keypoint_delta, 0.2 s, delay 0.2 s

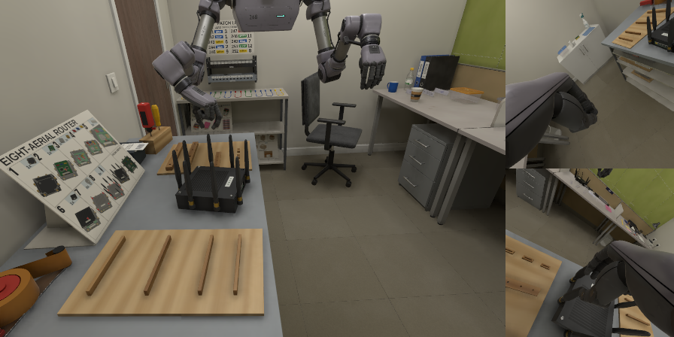R -165 293 884, 1 100 0, 99 -1 -13, 27, tips 15 26 124, 22 68 125, 5 68 125, -11 40 66, -27 37 59. L 401 199 993, 0 100 -1, 11 1 99, 0, tips 14 -38 124, 21 -48 125, 5 -49 125, -11 -51 122, -29 -52 109. Base. Camera 1366, -2 47 88, 100 3 0

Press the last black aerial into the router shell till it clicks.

R508443516482499504514499499t500490500i501510500m500510500r500500500l500500500 L500500500t501497499i500497500m500501499r499499500l500500500 B500500500
